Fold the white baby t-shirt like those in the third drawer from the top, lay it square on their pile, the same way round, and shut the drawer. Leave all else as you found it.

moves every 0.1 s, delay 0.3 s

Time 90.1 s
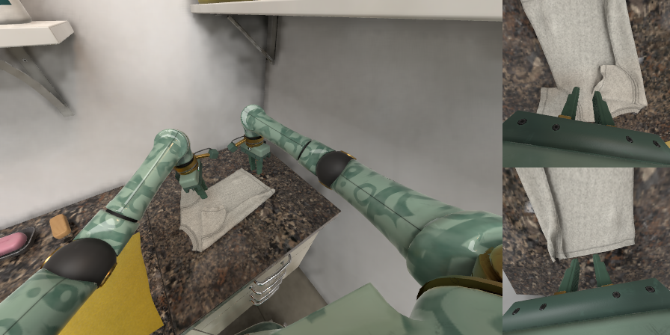C543 R506617370507599492434511574026e551569321 L460617342519598503517500401026e426580273 E480543

R501499500e507511510 Le491513509
R500499500500500500500e506509510 Le491512509
Re506508510 Le491510509
R500499499e505507509 Le491509509
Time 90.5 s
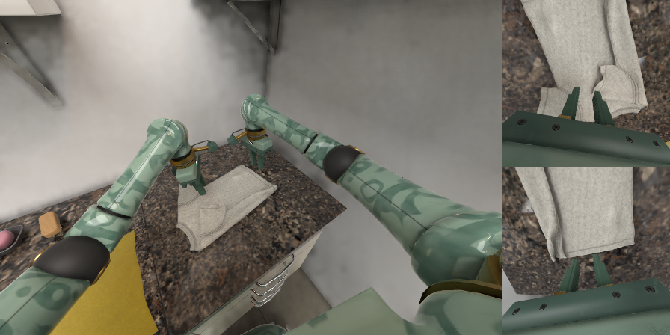C543 R507608367507599492434511574026e554565322 L461608339519598503517500401026e424577273 E480543

Re505506508 Le492507508
R500500500e504504507 L500500500e493506507
Re503504505 Le495505505
hold
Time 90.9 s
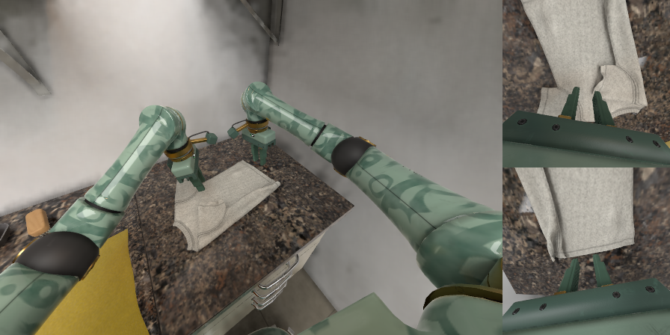C543 R509599364507599492434511575026e558560323 L462599335519598503517500401026e422573274 E480543

hold
hold
hold
hold
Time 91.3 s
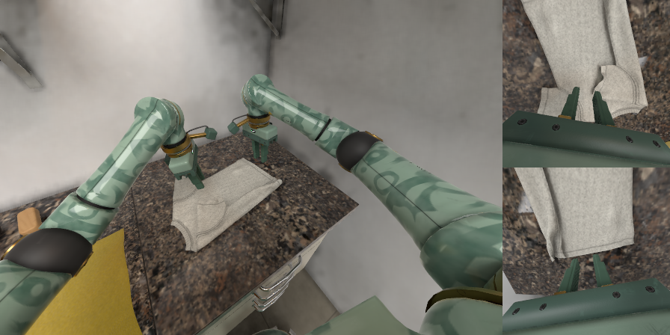C543 R509596362507599492434511574026e560558324 L462596334519598503517500401026e420571274 E480543

hold
hold
R493504507501500501500e492502502 L492504508e496496503
R485507514502500502500e483502501 L482507518500500501500e498493505
R481509518503500502500e477503500 L477509522
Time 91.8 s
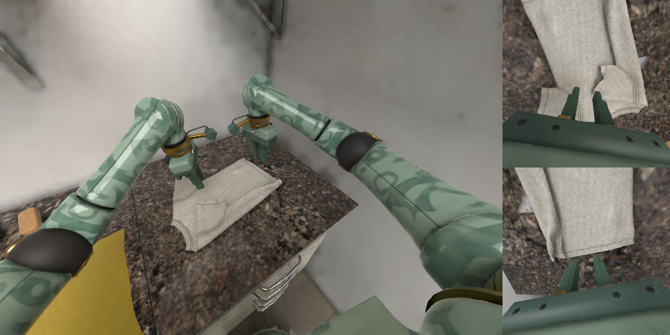C543 R509596362507599492434511574026e560558324 L462596334519598503517500401026e420571275 E480543

R481508518503500503500 L478508522500500502500
R481508517503500503500 L479508521
R481509517504500502500 L478508521
R481509518504500502500 L478509521500500502500
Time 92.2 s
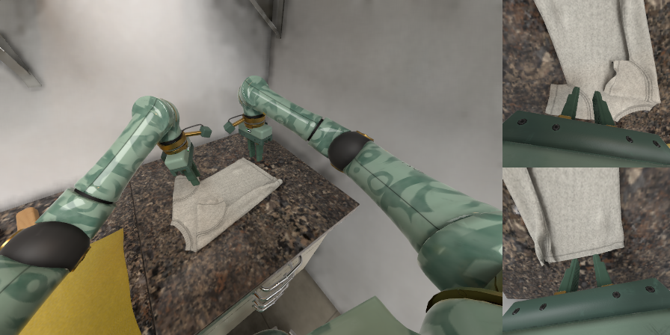C543 R504598367505600494434508575026e554558323 L457598340518598503517500401026e420568275 E480543

R483508516503499502500 L480507520
R489504510502499502500 L488504513
R496501504
hold
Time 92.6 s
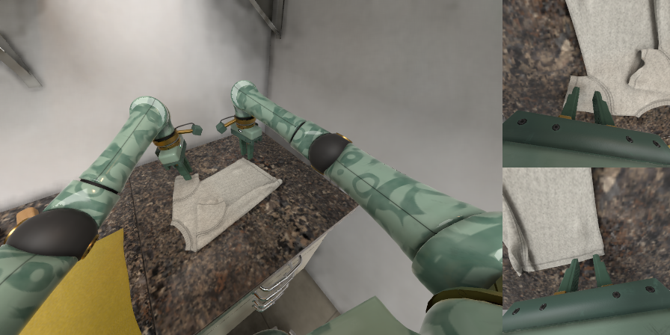C543 R496602375502600498434503575026e542558322 L447602349516599502517499401026e425563279 E480543

hold
hold
hold
R500508499 L500508499500500501500
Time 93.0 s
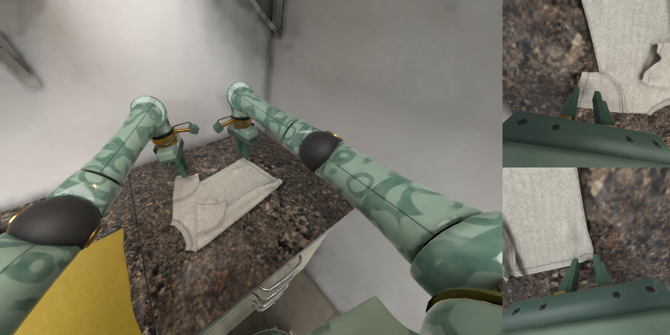C543 R493603378500600500433500574026e538556322 L444603353515599502517500401026e427560281 E480543

R500516499501501500500 L500517499500500502500
R500517500 L501518499500500503500
R500512500 L501512500
R500506499 L500506499
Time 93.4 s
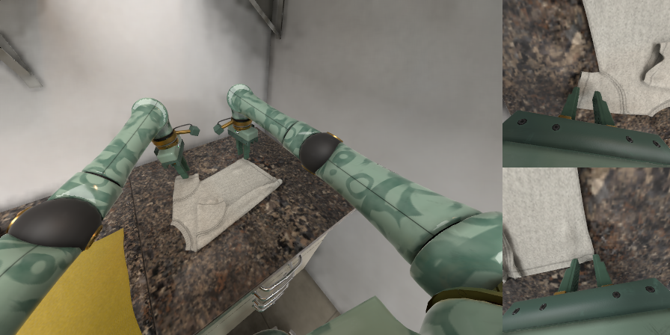C543 R493605378500600500433500575026e538557322 L444605353514599502517500401026e427560280 E480543

hold
hold
hold
hold
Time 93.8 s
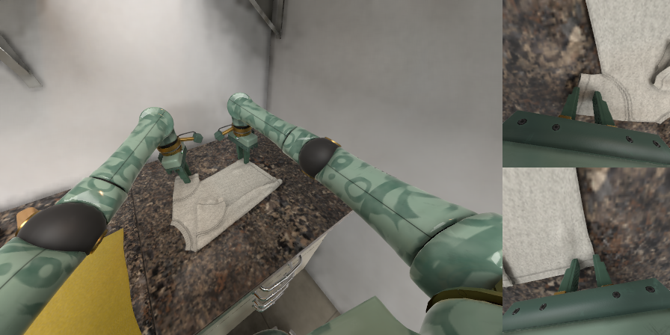C543 R493610378500600501434500575026e538560321 L444610353512599502517500401026e428563280 E480543

hold
hold
L501499499
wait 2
L500499500
R500500499
R500501499 L500500500
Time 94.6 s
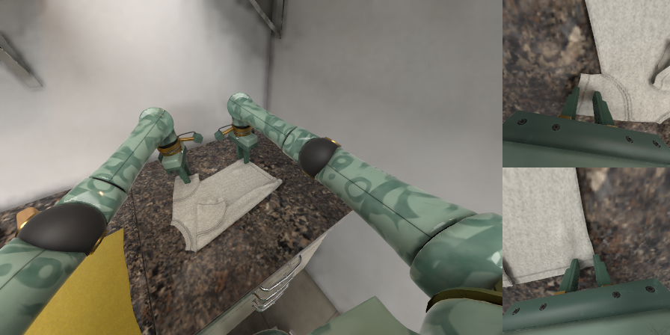C543 R493610378500600501434499575026e538560321 L444610352512599502517500401026e428563280 E480543

R500502500 L500502499
R500503500 L500503499
R500503499 L500503499
R500503499 L500503499
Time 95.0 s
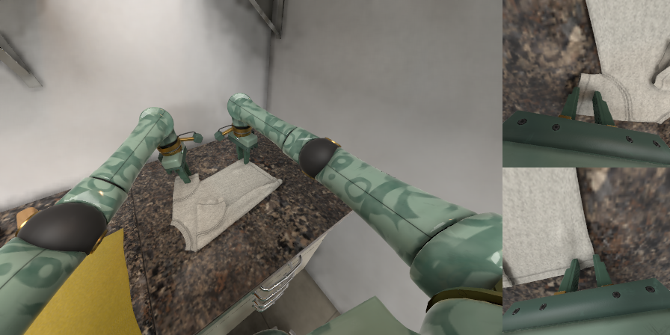C543 R493610378500600501434499575026e538560321 L444610353512599502517500401026e428563280 E480543

R500503500
R500503500 L500503500
hold
hold
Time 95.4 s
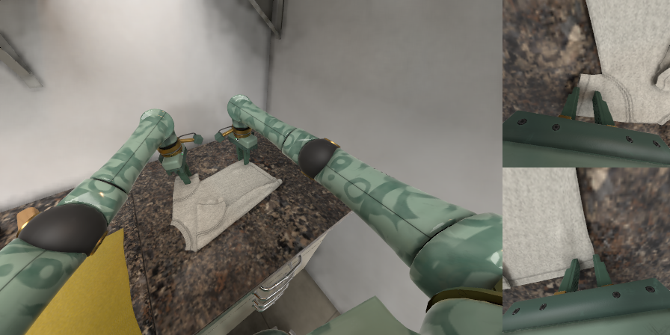C543 R493611378500600501434499575026e537561321 L444611353512599503517501401026e428563280 E480543

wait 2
R501503499500500500493 L500503498500500500493
R502503497 L501503496
R503503496500500500493 L501502495499499500493
R504503496 L501503494
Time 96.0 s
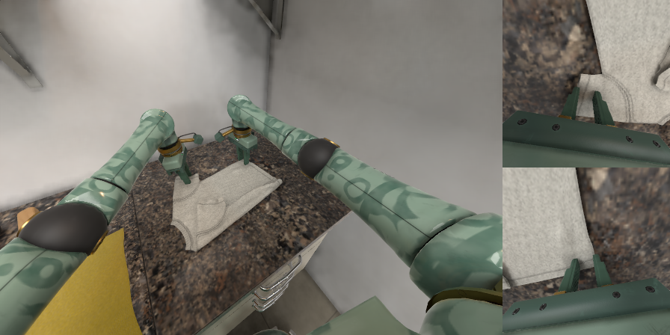C543 R493611378500600501434499575026e537560321 L444611353512599503517501401026e428563280 E480543

R504503496500500500495 L501503495500500500495
hold
R501503499499500500497 L500503499499500500497
hold
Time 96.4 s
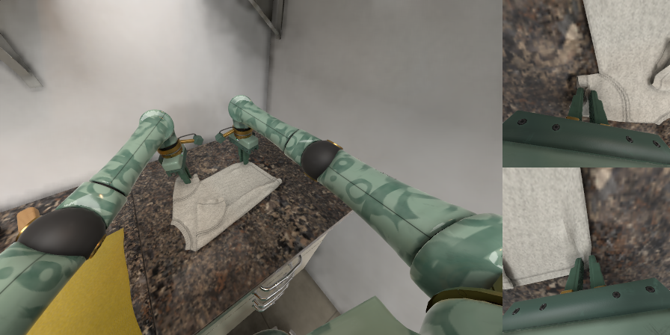C543 R494611377500600501434499575012e540562321 L444611351511599502517500402012e427565279 E480543

hold
hold
hold
hold
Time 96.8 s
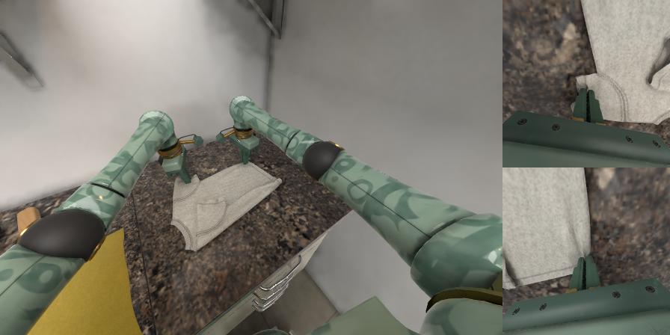C543 R495611376500600500434500575003e541562321 L444611351511599502517500402003e426566279 E480543

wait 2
R501500500501499501500 L501494499501496500500
R502496500502499502500 L501487498502492501500
R502494500503500503500 L502482496502490501500
R502494498503500503500 L505482494502489501500
R503494497503500503500 L506483493503489501500
R503494497503500503500 L507485492503490501500
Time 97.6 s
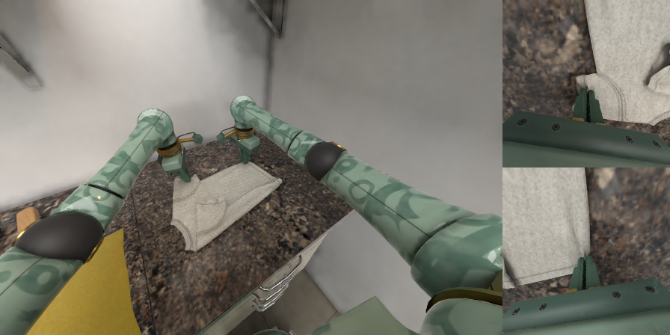C543 R495611376499600502433498574003e543563321 L445609350511599504523502403003e425567278 E480543

R503495497503500503500 L508486491502490501500
R504495496503500503500 L509487489502489501500
R504495495504500503500 L510488488503489501500
R504496495504500503500 L511490487503489501500
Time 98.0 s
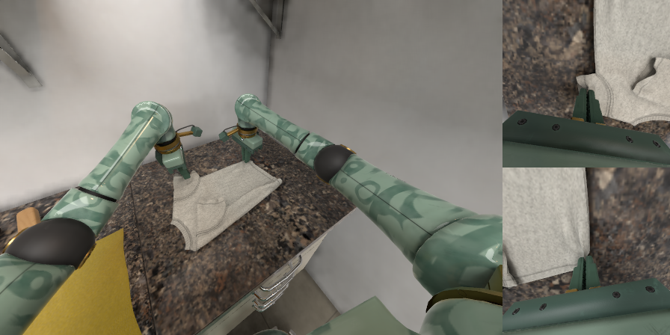C543 R496608375494600507434491574003e549565321 L447602348508599510538506408003e421569276 E480543

R505497495503500503500 L512492486502489501500
R505497495503500503500 L513493486502490500500
R505498494503500503500 L513494486503489500500
R505498494503500503500 L513496485503489501500
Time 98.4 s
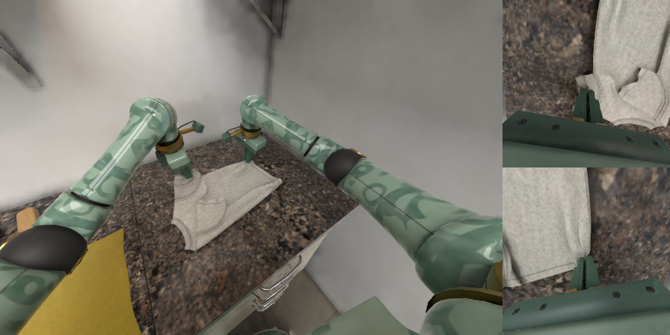C543 R498607373490599512434485574003e555568321 L451597343504599515552511415003e418570275 E480543

R505498494503500503500 L514498485503490501500
R506499494503500503500 L513500485503490500500
R505499494503500504500 L513502485504489500500
R505500495503500503500 L513503485504489500500e499504498
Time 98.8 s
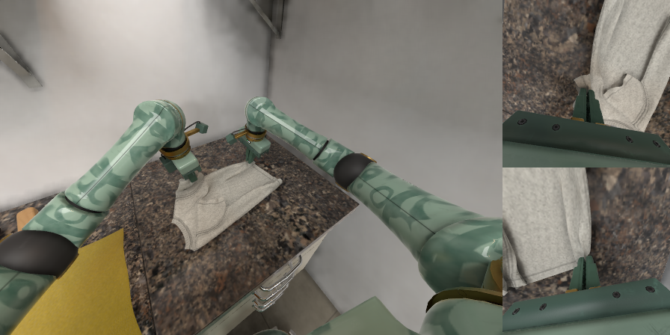C543 R499606371486598517435478573003e562570320 L456594337500598520565515425003e415569274 E480543

R505501495503500503500 L513505486504489500500
R505501495503500503500 L511506488503490500500
L506504493502494500500
R501500499 L502501497
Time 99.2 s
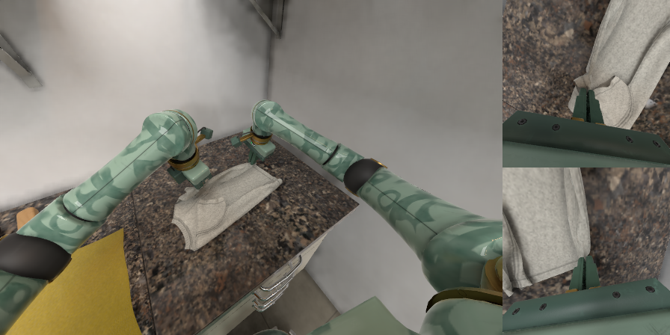C543 R502605369482596521436472571003e568573318 L462595330496597525575519437003e414570273 E480543

hold
hold
hold
hold
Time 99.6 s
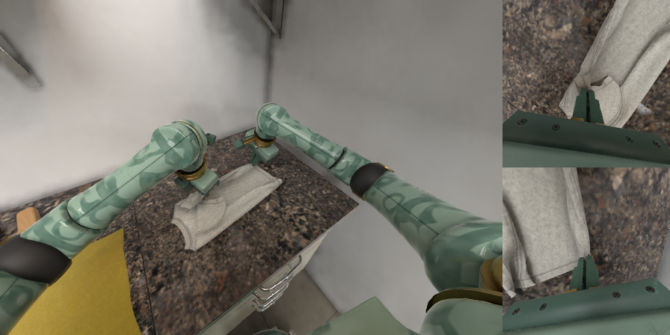C543 R503606368479595524437469571003e571574317 L465597327494596528581521445003e413571272 E480543

R502500498501500502500 L504503495501496500500
R503500496502500503500 L509506490502491500500
R504500496503500503500 L511508488504489499500
R504500496503500503500 L510509489504489499500
R503501497503500503500 L507511490504490499500
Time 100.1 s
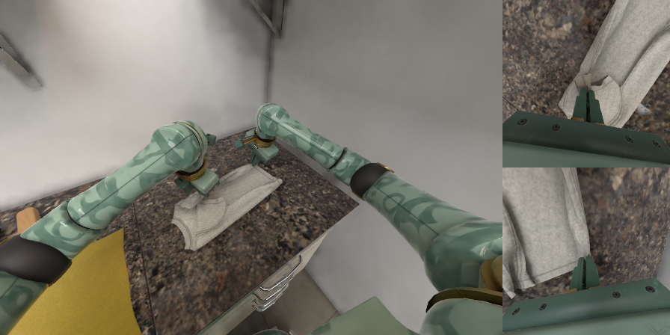C543 R503606367478595524437468570003e572575316 L465597326494596528582521447003e414571272 E480543

R503502497503500503500 L507511491504491500500
R503502498503500502500 L506511492503492500500
R502502498502500502500 L505509493502493500500e504507498
R502502499 L503508495502494499500
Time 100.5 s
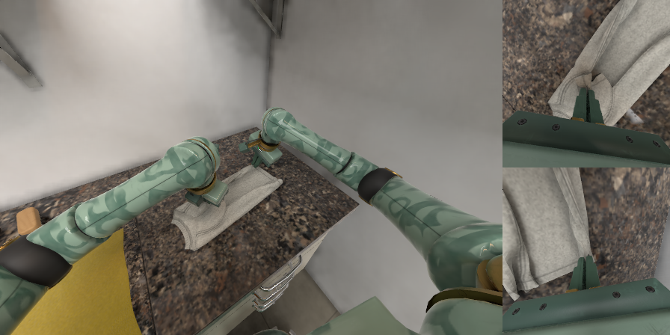C543 R505606366474593528438462569003e576577314 L469601322490594532589523461003e414572272 E480543

R501502498 L502507497501495499500
L502504498
R500500499 L501501499500499500500
hold
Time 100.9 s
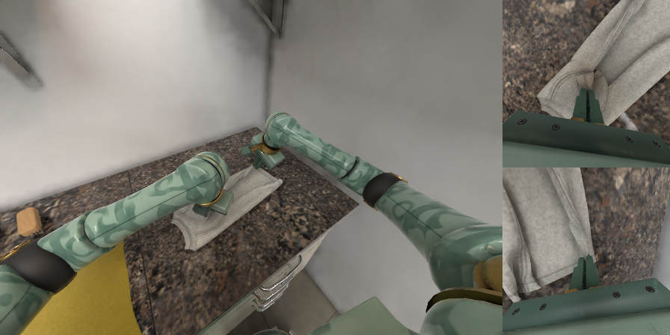C543 R505608365472591531439458568003e579579312 L471606319487593534593524472003e415575271 E480543

hold
L500499499
hold
L501499499
R500499501 L503500497
R499499501 L504500495
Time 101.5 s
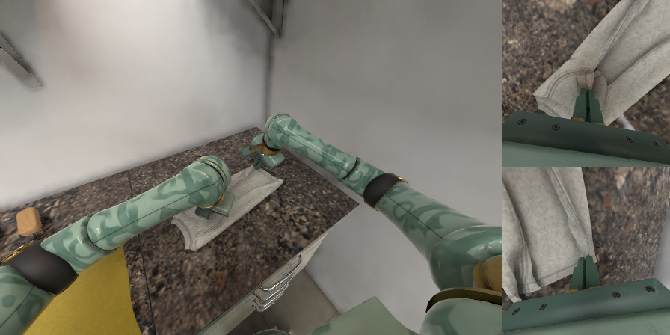C543 R506608365472591531439458568003e579579312 L472607319486593534594523474003e416575271 E480543

hold
L501499498
hold
hold
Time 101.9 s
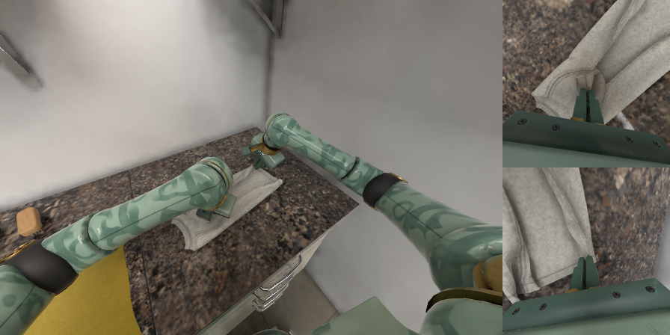C543 R505608366472591531439458568003e579579312 L473607318486593534594523474003e416575271 E480543

hold
R501500499501500500513 L501500499500500500513
R502500498 L503500499
R503499497 L504500498
R504499496 L505499498
R504499495 L506499498
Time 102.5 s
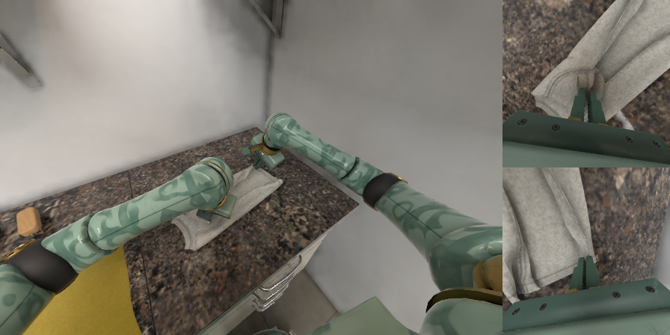C543 R505608365472591531439458568010e579579312 L473607317486593534594523474016e416575271 E480543

R505499494 L508498498
R506498493 L509498497
R507497492 L510497496
R507495491 L510495496
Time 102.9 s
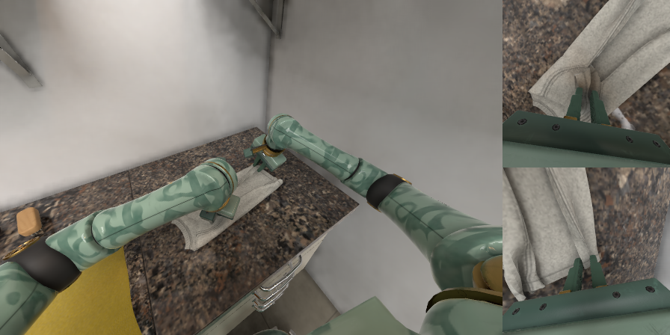C543 R507608364472591531439458567016e581579311 L475607317486593534594523474016e417574272 E480543

R507495492 L509494497
R504496495 L506496498
hold
hold
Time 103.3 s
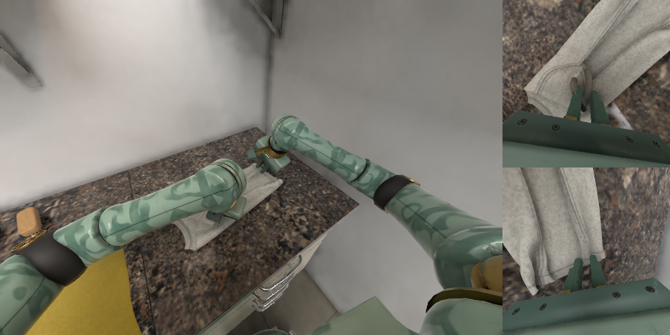C543 R509607361472591531439458567016e584578310 L479606315486593534594523474016e420572274 E480543

hold
R501493499496500496510 L498494500498504497510
R502487499492500493500 L497488500495508494500
R502483500490500491500 L495485500494509493500e491502496
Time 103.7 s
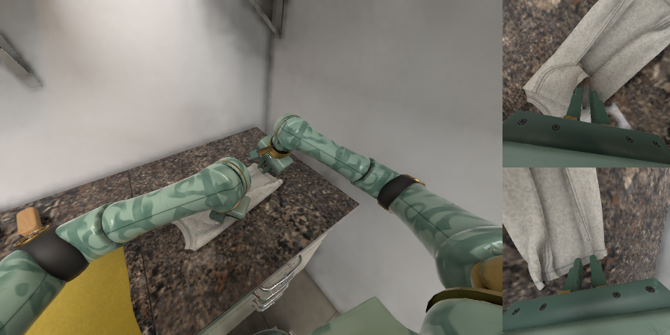C543 R510606360472591531439458567016e586578310 L480605315486593534594523474016e421571275 E480543

R502483499490500491500 L495485500494509493500e492502496
R503483499491500491500 L496485499494510494500e492499497
R502483499492500492500 L496485499494509494500e493497498
R501489499494500495500 L497490500496505496500
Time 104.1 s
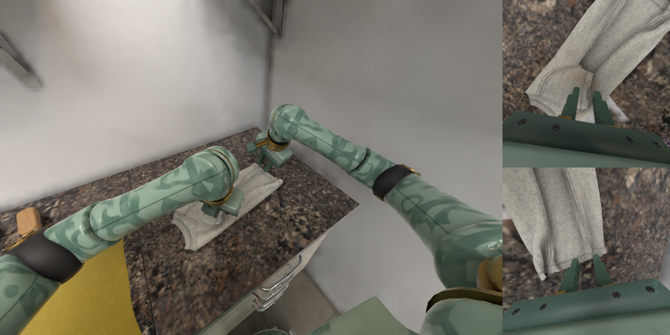C543 R511602360480595522437470571026e582572314 L479601315495595529592515465026e418571274 E480543

hold
hold
hold
L500500499
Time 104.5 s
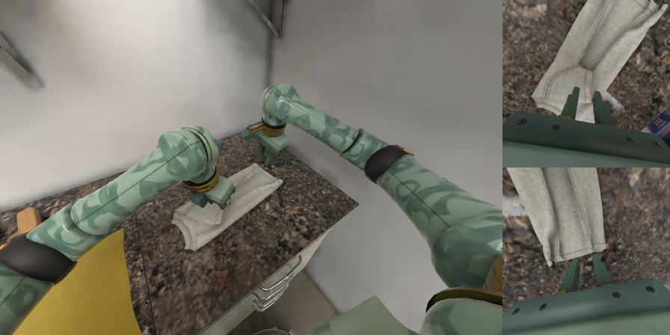C543 R512596360490599511434485574026e577563320 L478595315506597522588505453026e415571273 E480543

R498499499 L499500499 B500500499
R496499499 L497500498 B500500497
R494499500500499500500 L495499498500499500500 B500499495
R491500500500498500500 L493499497500498500500 B500499492
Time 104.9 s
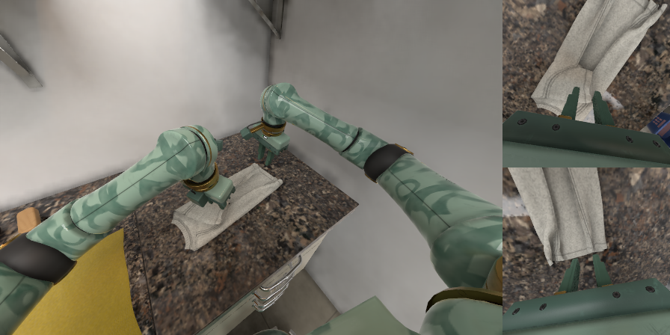C543 R512596359490599511434485574026e576563320 L478596315506597521588505453026e415571273 E480543

R489500499501498500500 L492500497500498500500 B500499490
R487499499501498500500 L490500496500498500500 B500499488
R484499498500497500500 L489499496500497500500 B500499486
R482499498500497500500 L487499495500497500500 B500498484
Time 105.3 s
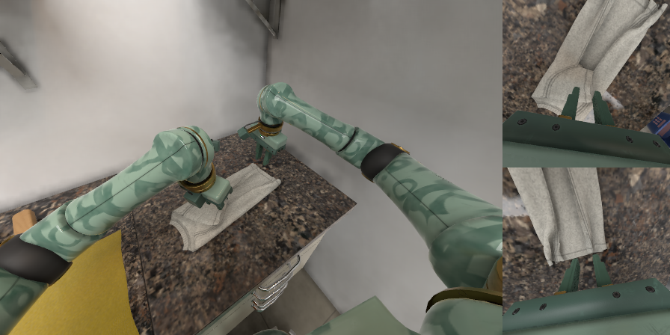C543 R510596360490599510433486573026e574563320 L476595315506597522589505455026e413571272 E480543

R480499498500497500500 L486500494500497500500 B500498483
R478499498500496500500 L485500494500496500500 B500498481
R477500497500496500500 L484499493500496500500e487500492 B500498480
R476499496500496500500 L483499493500496500500e486501492 B500498479
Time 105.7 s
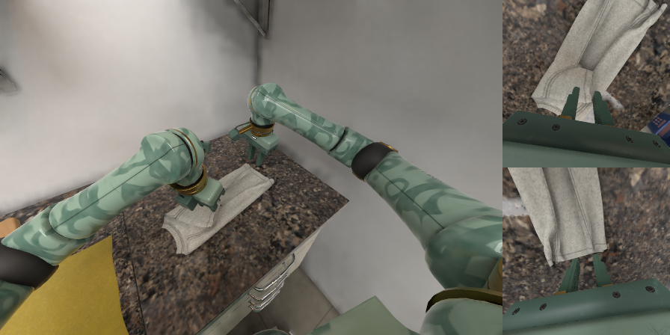C543 R503596359490599510430485570026e569563321 L471596313505597522591505458026e409570270 E480543

R475499496501496500500 L482500492500495500500e485499491 B500498477
R474499496501495500500 L481500491500495500500e484497490 B500498476
R473499495500495500500 L481499491500495500500e484497489 B500498476
R473499494500495500500 L481499490500495500500e485498488 B500497476
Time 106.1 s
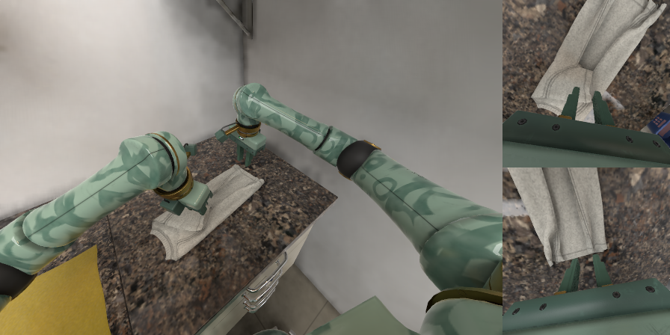C543 R493595358489599509427486566026e560563322 L464595311504597522593504463026e403570267 E480543

R473499494500495501500 L482499490500495500500 B500497476
R473499493500495501500 L482500490500495500500 B500497476
R473500493500495500500 L482500489499496500500 B500498476
R474500492501495500500e475501495 L482500489499496500500 B500498476
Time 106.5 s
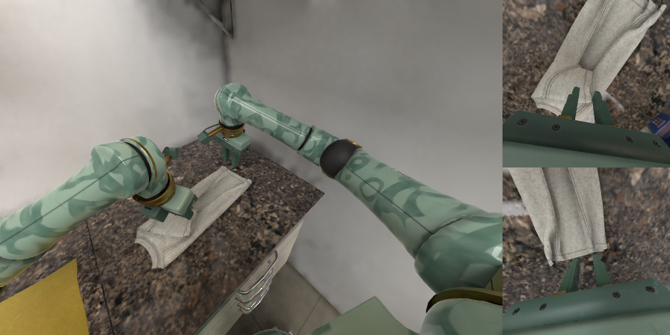C543 R482595357489599509422486561026e550562322 L456595307503597523595504470026e396569262 E480543

R475499492501496500500 L483500489500495500500 B500498477
R477499492500496500500 L484500489500495501500 B500498478
R478499492500496500500 L485499490500496501500 B500498479
R479500493500496500500 L486499490500496500500e490500487 B500498480
